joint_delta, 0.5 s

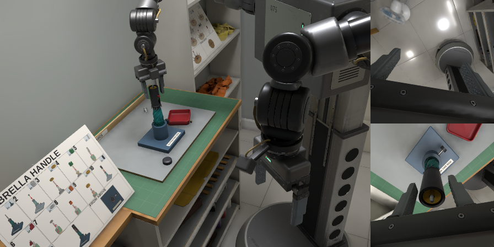R joints 107 47 -122 112 -68 4 -123, 476 -347 242, 0 0 -100, -99 -11 0, 57. L joints -36 130 29 112 -65 24 140, 453 441 382, 0 0 -100, 0 -100 0, 110. Torso joints 841. Base. Camera 757 845 902, -26 -79 -56, -92 37 -10

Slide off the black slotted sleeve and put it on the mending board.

R501499500498500502499473 L500500500500500500499500 B500500500
